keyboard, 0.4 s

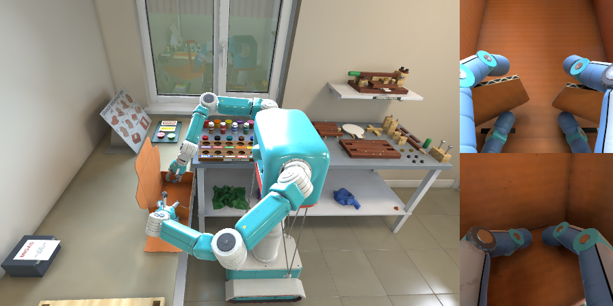R -259 850 945, -45 89 0, -63 -32 71, 11, tips 0 -15 122, 15 0 123, 0 10 122, -10 0 121. L -226 842 729, -2 58 82, 70 -58 42, 63, tips 0 38 123, 38 0 123, 0 -38 123, -38 0 123. Base. Camera 877, 3 58 81, 100 -5 0

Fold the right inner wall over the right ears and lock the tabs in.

R> d1 f4 x11 L> z24 thumb 0 0 -1 index 1 0 1
